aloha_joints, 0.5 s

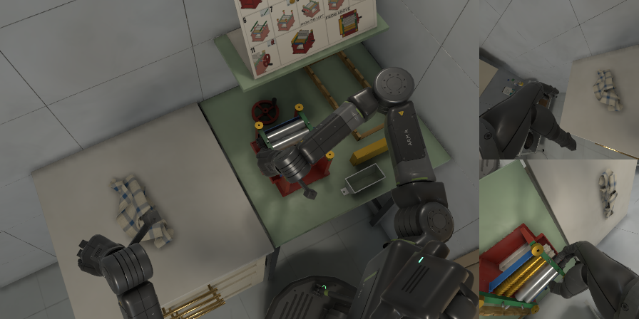R joints 109 58 -114 125 62 -86 3, 405 -326 184, 8 -79 -61, 60 52 -61, 38, tips 15 20 124, 24 73 126, 6 73 126, -10 40 66, -22 40 59. L joints 89 22 -47 76 48 -103 36, 596 153 387, 0 0 -100, -100 0 0, 96, tips 15 12 123, 21 -106 124, 4 -106 125, -13 -107 122, -28 -104 102. Torso joints 381. Base. Camera 234 188 1329, 22 -36 -91, -89 -45 -3
[1.551, 0.378, -0.817, 1.325, 0.845, -1.793, 0.621, 1.00, 0.015, 0.012, 0.123, 0.021, -0.106, 0.124, 0.004, -0.106, 0.125, -0.013, -0.107, 0.122, -0.028, -0.104, 0.102, 1.902, 1.010, -1.991, 2.187, 1.087, -1.497, 0.056, 0.40, 0.015, 0.020, 0.124, 0.024, 0.073, 0.126, 0.006, 0.073, 0.126, -0.010, 0.040, 0.066, -0.022, 0.040, 0.059, 0.381, 0.000, 0.000, 0.000]

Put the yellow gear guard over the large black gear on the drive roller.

[1.551, 0.376, -0.819, 1.316, 0.843, -1.787, 0.617, 1.00, 0.015, 0.012, 0.123, 0.021, -0.106, 0.124, 0.004, -0.106, 0.125, -0.013, -0.107, 0.122, -0.028, -0.104, 0.102, 2.006, 1.750, -1.898, 2.307, 1.492, -1.260, -0.990, 0.35, 0.015, 0.023, 0.124, 0.024, 0.071, 0.125, 0.006, 0.072, 0.126, -0.010, 0.040, 0.066, -0.021, 0.039, 0.059, 0.381, 0.000, 0.000, 0.000]
